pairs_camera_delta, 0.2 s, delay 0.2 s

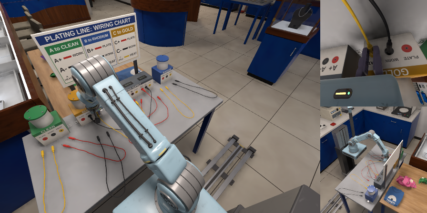R -382 46 857, -17 53 83, -76 47 -45, 11. Base. Camera 714, 0 -69 -72

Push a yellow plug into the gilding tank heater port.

position x=-7 y=-6 z=+6 rotation rx=+0.6 ry=-0.5 rz=+0.2 grip=-10 | base forward=+0 left=+0 turn_left=+0.0
